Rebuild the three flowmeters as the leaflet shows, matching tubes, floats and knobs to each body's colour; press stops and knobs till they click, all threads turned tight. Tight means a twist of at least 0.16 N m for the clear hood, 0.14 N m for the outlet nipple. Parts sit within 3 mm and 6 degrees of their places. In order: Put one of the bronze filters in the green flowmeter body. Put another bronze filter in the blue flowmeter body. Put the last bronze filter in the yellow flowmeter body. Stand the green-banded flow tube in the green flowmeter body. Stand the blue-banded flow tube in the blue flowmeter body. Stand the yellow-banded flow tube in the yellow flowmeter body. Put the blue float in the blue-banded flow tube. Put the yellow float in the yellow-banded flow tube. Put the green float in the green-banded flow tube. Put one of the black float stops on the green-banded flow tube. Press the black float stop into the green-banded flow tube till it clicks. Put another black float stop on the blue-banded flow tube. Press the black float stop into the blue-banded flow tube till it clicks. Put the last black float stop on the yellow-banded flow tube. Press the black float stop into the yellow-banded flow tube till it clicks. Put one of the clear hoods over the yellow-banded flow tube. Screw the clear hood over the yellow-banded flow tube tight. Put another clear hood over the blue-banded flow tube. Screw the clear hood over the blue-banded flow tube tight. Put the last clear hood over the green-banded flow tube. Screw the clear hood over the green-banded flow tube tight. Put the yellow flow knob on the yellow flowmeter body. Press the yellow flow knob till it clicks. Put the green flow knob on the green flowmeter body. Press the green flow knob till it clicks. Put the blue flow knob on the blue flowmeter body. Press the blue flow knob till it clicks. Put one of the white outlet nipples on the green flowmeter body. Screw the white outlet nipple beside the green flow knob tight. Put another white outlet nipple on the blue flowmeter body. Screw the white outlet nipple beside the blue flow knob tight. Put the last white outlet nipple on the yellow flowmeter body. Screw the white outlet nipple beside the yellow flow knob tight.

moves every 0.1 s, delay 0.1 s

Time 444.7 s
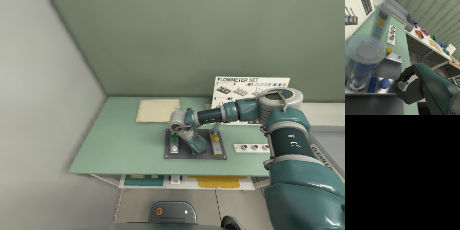C550 R528646313501600500587500451020t516530624i524564625m507566625r491540560l479540554e574564308

R498499499500541501500t500511497i499492497m499493497r499501498l500501498
R497499499500541501500t500513496i498491497m499492497
R497499498500541500500l500501499
R497499498500541500500r500501499l500501499
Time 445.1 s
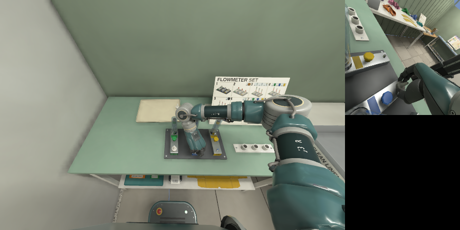C550 R528646313500600500545499410019t516531624i524564625m506566625r490541557l479541552e579568304

R497499499501540501500t499512496
R496499499501540501500
R496499499501541501500r500502499e525499481
R496499499500541501500
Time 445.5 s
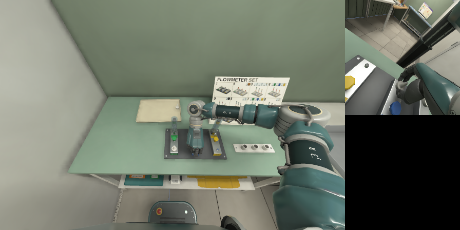C550 R528646313501600500488500401019t515530624i524564625m506564624r490542557l478542551e587570298

R497499499501538501500
R498500499500488500500
Rt505514496i499493498m500495498
hold
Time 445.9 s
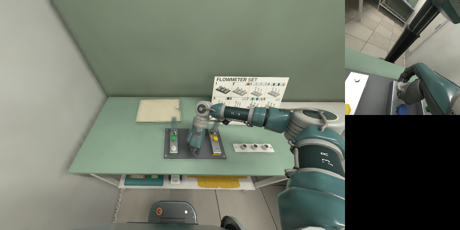C550 R527647313501600499474499404019t514529624i523563625m506563624r490543556l478542551e593570294

Rt500515496m500498499
R500499499
R499499499501503500500
R499500499501513500500t500512497
